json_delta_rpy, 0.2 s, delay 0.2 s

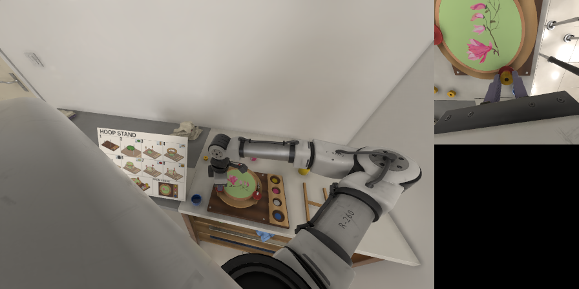R 508 246 105, 0 0 -100, -78 -63 0, 24. Base. Camera 236 51 648, 58 45 -68, 61 -79 0

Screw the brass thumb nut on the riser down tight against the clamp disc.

{"arm": {"grip": 0.32}}
